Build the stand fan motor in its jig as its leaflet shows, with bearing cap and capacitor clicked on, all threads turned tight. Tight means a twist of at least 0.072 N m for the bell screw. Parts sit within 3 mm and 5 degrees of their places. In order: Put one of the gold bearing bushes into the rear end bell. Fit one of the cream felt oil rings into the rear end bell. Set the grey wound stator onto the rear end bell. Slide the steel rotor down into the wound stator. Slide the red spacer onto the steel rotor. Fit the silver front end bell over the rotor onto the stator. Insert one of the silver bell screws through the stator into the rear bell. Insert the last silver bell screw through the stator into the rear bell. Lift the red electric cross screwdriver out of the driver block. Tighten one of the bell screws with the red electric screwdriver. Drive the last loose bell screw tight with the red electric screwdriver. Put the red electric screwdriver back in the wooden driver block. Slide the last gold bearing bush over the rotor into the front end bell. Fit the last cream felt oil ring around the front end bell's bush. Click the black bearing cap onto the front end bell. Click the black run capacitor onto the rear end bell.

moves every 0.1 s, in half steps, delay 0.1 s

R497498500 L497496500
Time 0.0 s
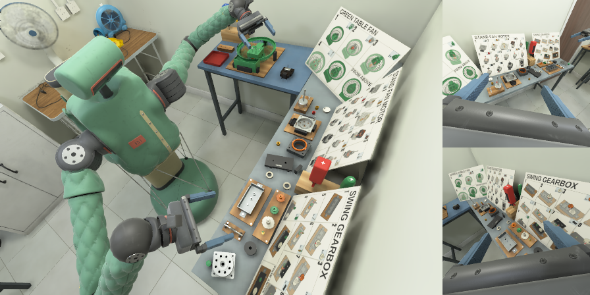C554 R472638293581548534538500408110e351706242 L519632476540533414408512462110e411682586

R497494500 L497494500
R497486500e503492500 L497488500e504488499
R496478501e501482502 L496478501e503478500
R496470501e501472502 L496468501e503468500
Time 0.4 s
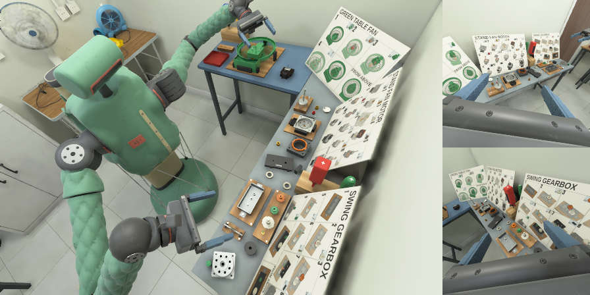C554 R472637293581548534538500408110e352705242 L519630475540533414408512462110e412681586

R497462500e503466500 L496460501e506460501
R497452500e507458500 L497452500e508454501
R497448500e507456500 L497448500e511454502
R497452500e506458501 L497452500e507456500
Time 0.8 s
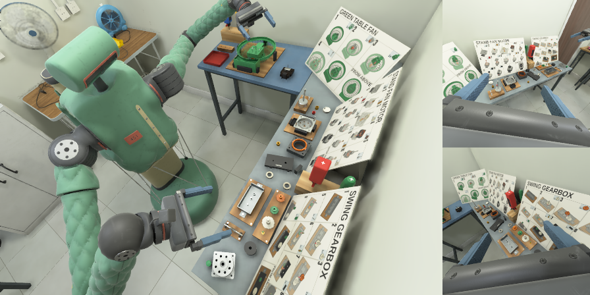C554 R472628293581548534538500408110e352697241 L518621476540533414408512462110e412673586

R497456500e503460500 L497456500e506456501
R496460501e501464502 L497458500e504458499
R496458501e501462502 L497456500e506456501
R497458500e503462500 L496456501e503456500
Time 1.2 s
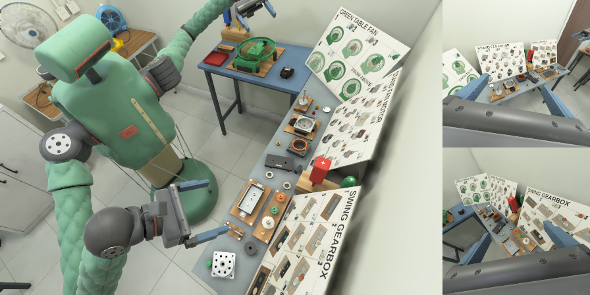C554 R472618293581548534538500408110e352688241 L519612475540533414408512462110e412664586

R497460500e503464500 L496460501e503460500
R497462500e502466503 L497462500e504462499
R497454500e504460502 L497454500e507454500
R497456500e501460502 L497454500e506454501
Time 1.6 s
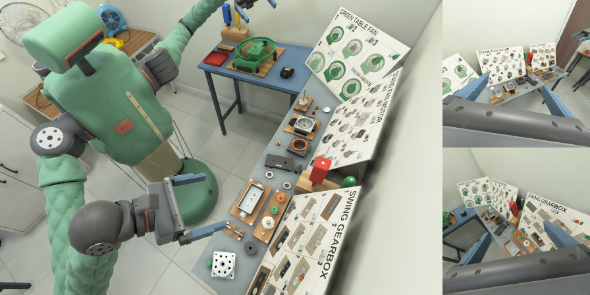C554 R472611293581548534538500408110e352679241 L519604476540533414408512462110e412655586

R496456501e501460502 L496456501e504454499
R496454501e503458500 L496452501e506452501
R497456500e503460500 L497454500e506454501
R497456500e503460500 L497456500e506456501
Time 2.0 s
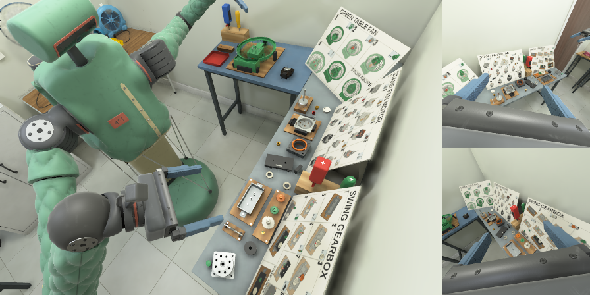C554 R472600293581548534538500408110e352670241 L519593476540533414408512462110e412645586

R497458500e504464502 L497458500e504458499
R496456501e504462502 L496456501e506456501
R496456501e503460500 L496454501e506456501
R494458499e503460500 L496456501e506456501
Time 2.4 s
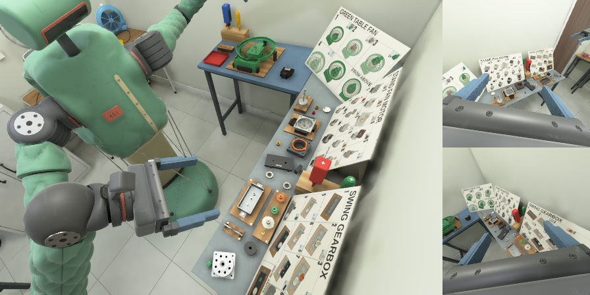C554 R472592293581548534538500408110e352661241 L519586476540533414408512462110e412636586

R496462498e501466502 L497462500e506460501
R497460500e504464502 L497460500e507460500
R497460500e504464502 L497460500e506458501
R496466501e500468503 L496466501e503462500
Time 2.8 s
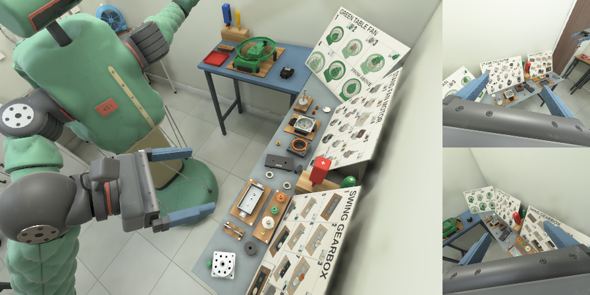C554 R472582293581548534538500408110e352652241 L519576476540533414408512462110e412627586

R496476501e498476504 L496474501e500470500
R496486501e500488503 L494484499e503482500
hold
L497496500
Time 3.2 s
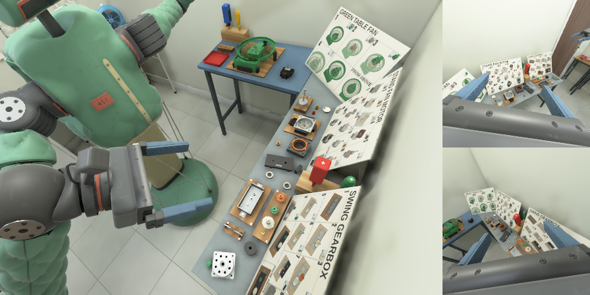C554 R472579293581548534538500408110e351646242 L518572476540533414408512462110e411622586

hold
hold
hold
L503510490501496502485
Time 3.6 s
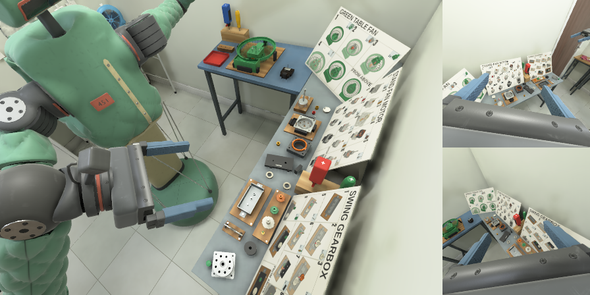C554 R472579293581548534538500408110e351646242 L519572476540533414408512462110e411622586

L513528478504490505500
L524550462507484510500
L532566452509480513500e515432511
L537576448509478513500e524418509
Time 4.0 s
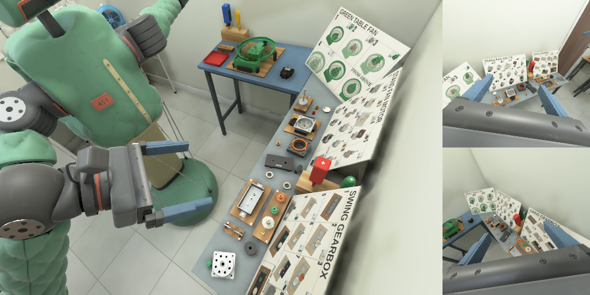C554 R472578293581548534538500408110e351646241 L522579471544537418411509456095e411615587

L537578446509478513500e539408506
L535578447508478514500e554406500
L537578448509476516500e576410492
L537580446511476515500e593428489
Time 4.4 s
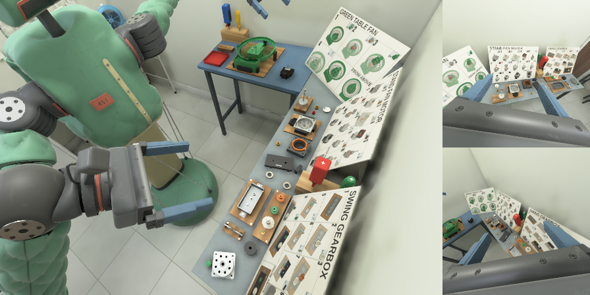C554 R472578293581548534538500408110e351646242 L531597459552547429418503442095e418597588

L537578446509476513500e609460480
L537576448509476513500e617482474
L535578450511476515500
L535574450511476515500
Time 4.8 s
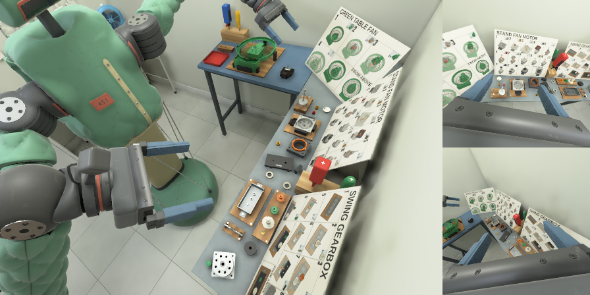C554 R472579293581548534538500408110e351646242 L541618446558560445431499427095e439587584

L535578447511476515500
L535578447509476513500
L534576448508478514500
L532574449509478516500
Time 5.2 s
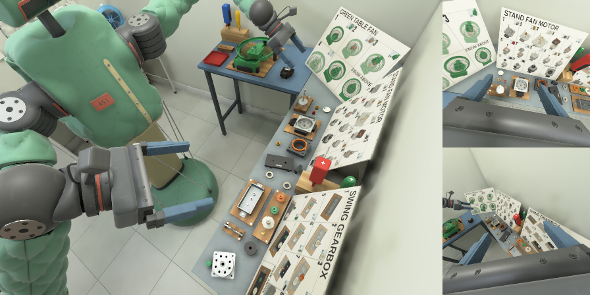C554 R472579293581548534538500408110e351646241 L550636434559570460446498416095e466588574

L532576449511476515500
L532572449509476513500
L528566454508480511500
L520548466507486510500
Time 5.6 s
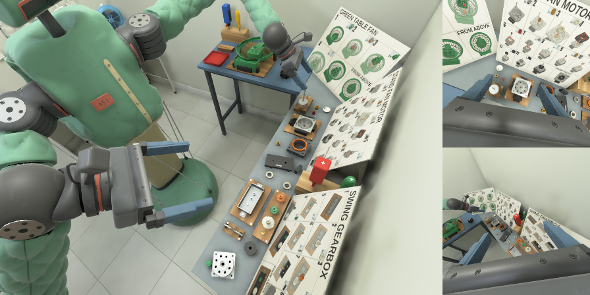C554 R472579293581548534538500408110e351646241 L558653423557579475461499408095e490592559

L511530477505490506500
L505516486502494503500
L501506494501496502500
L500500497
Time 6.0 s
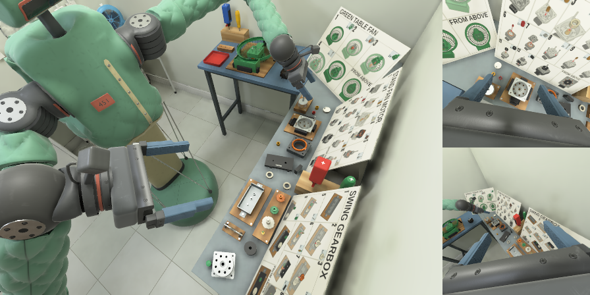C554 R472578293581548534538500408110e351646241 L561660418554582481467500405095e500595550

hold
hold
L497496500
hold
hold
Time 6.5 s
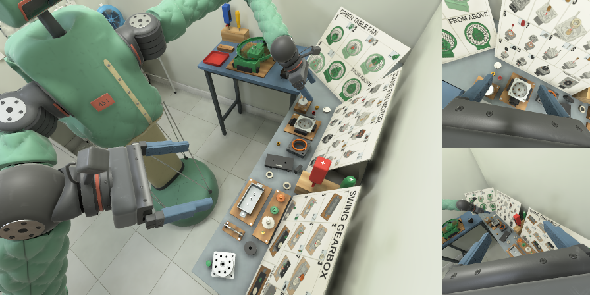C554 R472578293581548534538500408110e351646241 L561661418554582482468500405095e501595549

L496494501
L494492502
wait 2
L497494500
L498482501500496500500
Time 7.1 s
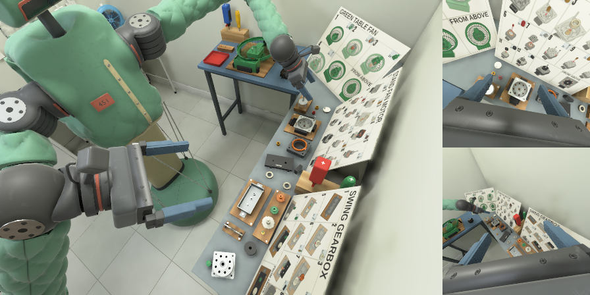C554 R472578293581548534538500408110e351646241 L561660418554582482468500405095e500595550

L501474504502492499500
L507492510502480499500
L513518515499470498460
L519532519499464498460
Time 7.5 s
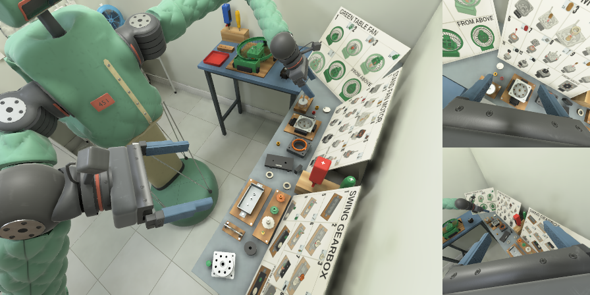C554 R472578293581548534538500408110e351646241 L562657419555582485473501404095e501595549

L517534520502462499460
L516534518502462499460
L516532518502462499462
L514530519502462499500
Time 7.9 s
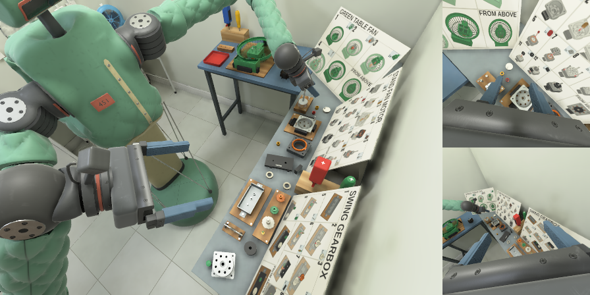C554 R472578293581548534538500408110e351646241 L567666423558581503504500400054e506597543

L514532519500462497500
L514532519500462497500e532510462
L515532521502462499500
L514530519502462499500
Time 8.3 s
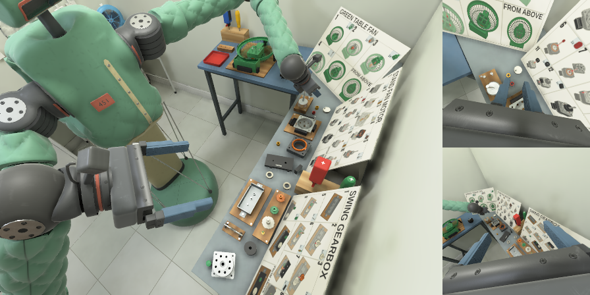C554 R472578293581548534538500408110e351646241 L570674428556581520533501405027e511600537

L511534519500462500500
L513532518500462500500
L513530518500464497500
L513532518500464497500
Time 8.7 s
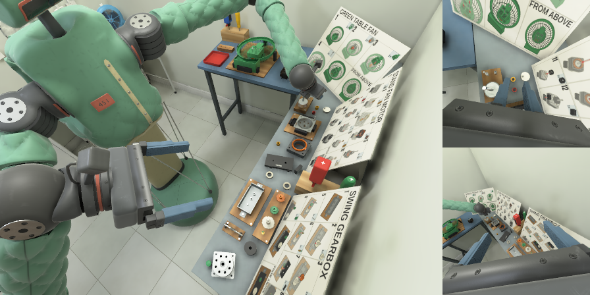C554 R472578293581548534538500408110e351646241 L574682432547581535559501419027e516603530

L511532519502464499500
L509526516500468500500
L507522512500472500500
L504514509502480499500
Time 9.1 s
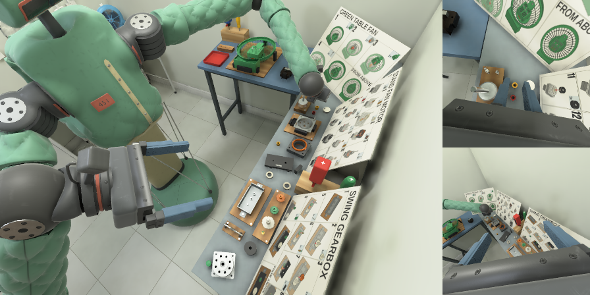C554 R472578293581548534538500408110e351646241 L577689436538580546576501435027e519606525

L504508505502488499500
L500502503500492500500
L498500501
L498498501
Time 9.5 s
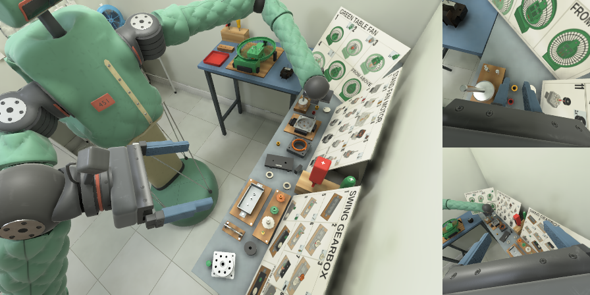C554 R472578293581548534538500408110e351646241 L579693437531580552585501447027e521608522

hold
hold
L497506500499506498500
L499518498499512498500
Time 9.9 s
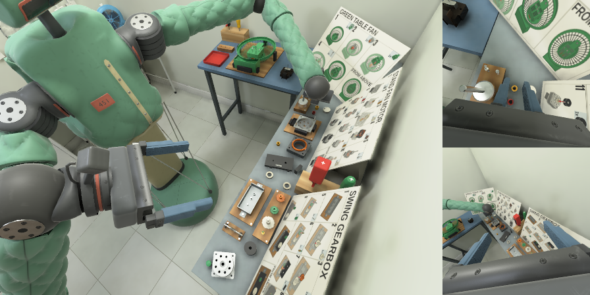C554 R472578293581548534538500408110e351646241 L579693437532580551585501447027e521608522

L499528498500516500500
L502534499500518500500
L499532498500512500500
L497526500500506500500
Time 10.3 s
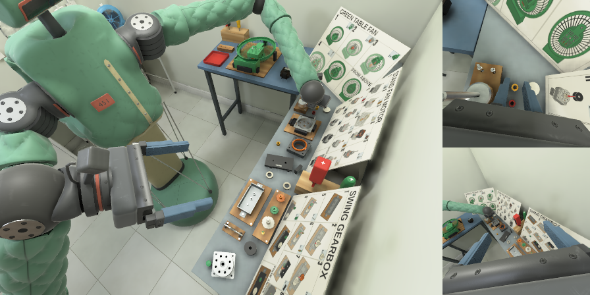C554 R472578293581548534538500408110e351646241 L579699437537580547579500438027e520609523

L497516500
L499506498
L499500498
hold
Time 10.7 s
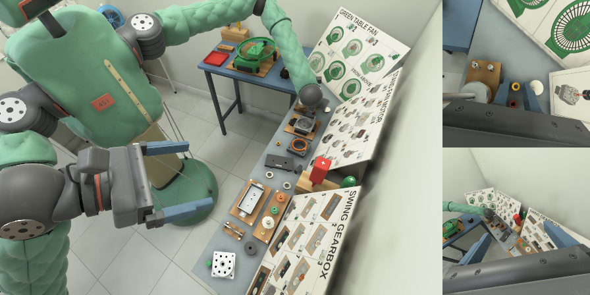C554 R472578293581548534538500408110e351646241 L579704437538580547577501436027e520610522

L497496500499500498480
Le508498487
hold
hold
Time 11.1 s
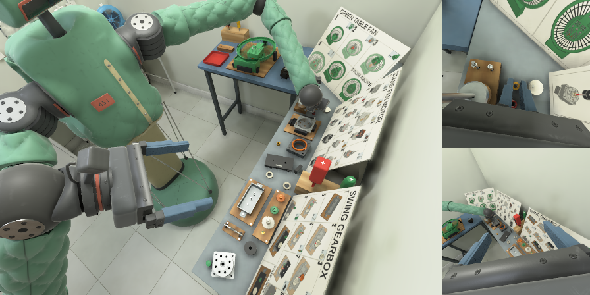C554 R472578293581548534538500408110e351646241 L579704437539580546577500436014e520610522

L497498502
R497496500
hold
L497496500
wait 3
L496478498500502500500
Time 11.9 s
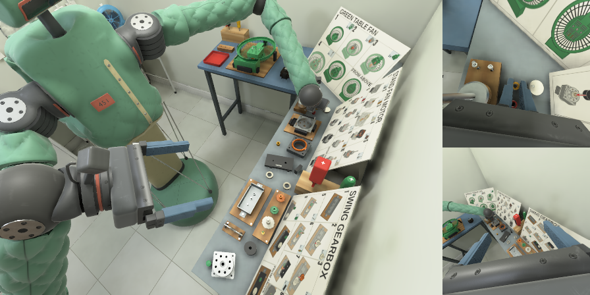C554 R472578293581548534538500408110e351646241 L579704437539580546577500436014e521610522

L494462495500506500500
L485464483500516500500
L477474472500528500500
L472478466502534499500
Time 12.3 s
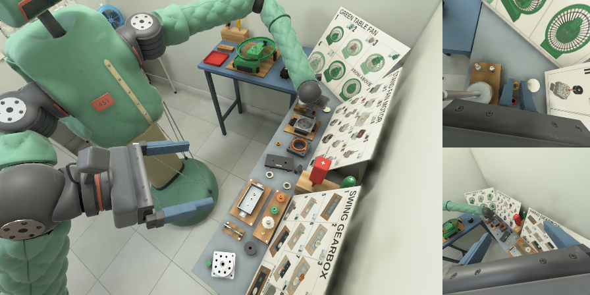C554 R472578293581548534538500408110e351646241 L579700436540580545574500433014e520608524

L471480464502534499500
L472482466500534500500
L471480464500536500500
L470480462500536500500
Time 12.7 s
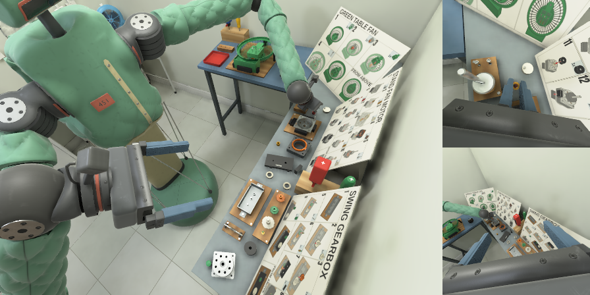C554 R472578293581548534538500408110e351646241 L573696428550580534555500417014e518607526

L471480464500536500500
L471480464500534500500
L470480462498536501500
L470482462498536501500
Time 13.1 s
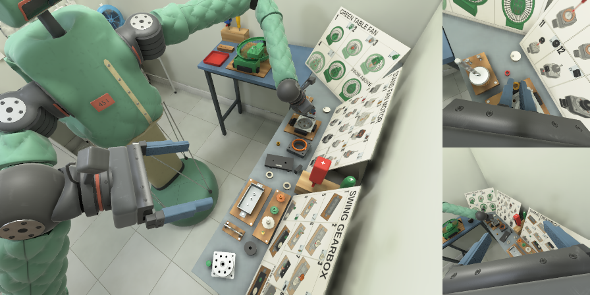C554 R472578293581548534538500408110e351646241 L566692419558580517528501404014e517606528

L470484465499534498500
L472504469500530500500
L477524475500526500500e508506487
L485532483500516500500e511506485
